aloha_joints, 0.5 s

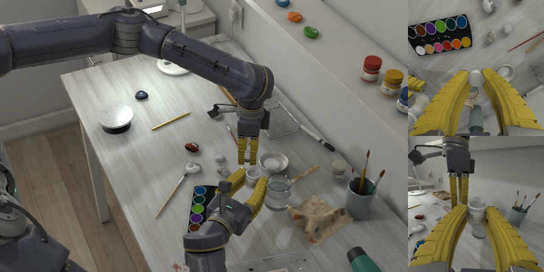R joints 43 35 -84 105 -43 -43 -62, 627 -14 164, 81 58 -1, 58 -81 -1, 34. L joints 76 20 -89 76 108 -99 53, 671 94 132, 1 0 -100, 55 83 0, 24. Camera 128 -846 1168, 30 68 -67, 91 -41 -1
[1.324, 0.350, -1.559, 1.322, 1.889, -1.730, 0.927, 0.22, 0.757, 0.602, -1.460, 1.826, -0.757, -0.755, -1.090, 0.31]

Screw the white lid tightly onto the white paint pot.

[1.465, 0.301, -1.611, 1.358, 2.102, -1.786, 1.347, 0.02, 0.761, 0.605, -1.464, 1.832, -0.736, -0.757, -1.102, 0.22]
